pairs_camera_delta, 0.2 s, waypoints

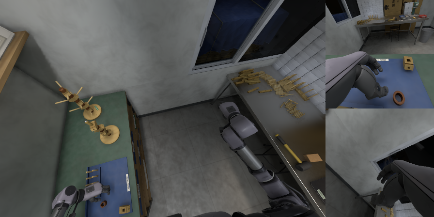R 371 20 675, 34 16 93, -27 -93 26, 43, tips 15 18 124, 23 76 125, 5 76 125, -11 40 66, -27 38 59. L -389 576 715, 21 75 63, -79 51 -35, 43, tips 15 -18 124, 23 -75 125, 5 -76 125, -11 -40 66, -27 -38 59. Base. Camera 985, 0 -44 -90

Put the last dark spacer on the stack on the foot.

R: position x=+0 y=+0 z=+0 thumb thumb_x=+0 thumb_y=+0 thumb_z=+0 index index_x=+0 index_y=+0 index_z=+0 ring ring_x=+0 ring_y=+1 ring_z=-1 little little_x=+0 little_y=+0 little_z=+0 | L: position x=-19 y=+14 z=+1 rotation rx=+0.3 ry=+6.4 rz=+7.8 thumb thumb_x=+0 thumb_y=+0 thumb_z=+0 index index_x=+0 index_y=+0 index_z=+0 ring ring_x=+0 ring_y=+0 ring_z=+0 little little_x=+0 little_y=+0 little_z=+0 | base forward=+0 left=+0 turn_left=+0.0
